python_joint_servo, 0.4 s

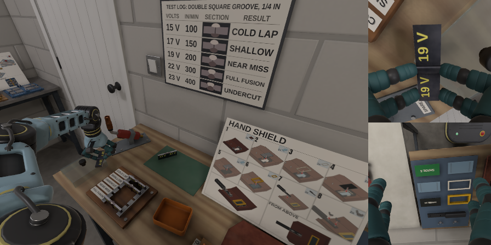R joints 45 126 -24 129 -54 93 109, 275 -385 1116, 0 0 -100, 0 100 0, 112, tips 19 -66 131, 19 66 131, -19 66 131, -19 -66 131. L joints 61 91 -83 58 -78 72 104, 320 696 856, 0 0 -100, -74 67 0, 22, tips 19 17 108, 19 -21 108, -19 -19 109, -19 18 108. Torso joints 688. Base. Head 40 33. Camera 120 59 1409, 64 54 -55, 64 -77 0
right.servo_j([0.789, 2.197, -0.418, 2.259, -0.945, 1.630, 1.908])
right.gripper.move(0.112)
right.move_thumb(0.019, -0.066, 0.131)
right.move_index(0.019, 0.066, 0.131)
right.move_middle(-0.019, 0.066, 0.131)
right.move_ring(-0.019, -0.066, 0.131)
left.servo_j([1.066, 1.581, -1.446, 1.019, -1.356, 1.251, 1.809])
left.gripper.move(0.022)
left.move_thumb(0.019, 0.017, 0.108)
left.move_index(0.019, -0.021, 0.108)
left.move_middle(-0.019, -0.019, 0.109)
left.move_ring(-0.019, 0.018, 0.108)
torso.move(0.688)
base.move(0.000, 0.000, 0.000)
head.move(0.697, 0.576)

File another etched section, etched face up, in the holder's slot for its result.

left.servo_j([1.060, 1.578, -1.450, 1.012, -1.354, 1.241, 1.804])
left.gripper.move(0.007)
left.move_thumb(0.019, 0.015, 0.107)
left.move_index(0.019, -0.016, 0.105)
left.move_middle(-0.019, -0.013, 0.105)
left.move_ring(-0.019, 0.012, 0.105)
